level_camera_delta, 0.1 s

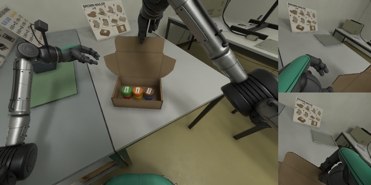R 11 173 431, -12 97 19, 6 -18 98, 0, tips 15 36 125, 24 51 126, 6 51 126, -10 40 66, -22 39 59. L -208 271 437, 82 56 9, 12 -2 -99, 35, tips 15 -22 124, 24 -71 125, 6 -72 125, -10 -40 66, -22 -39 60. Base. Head 0 34. Camera 1173, 0 76 65, 100 0 0

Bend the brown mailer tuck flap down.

R500501495519500499499t505537480i494479490m498482488r500500497l501500497 L500500500500500500501t500500500i500500500m500500499r500500500l500500500 B500500500
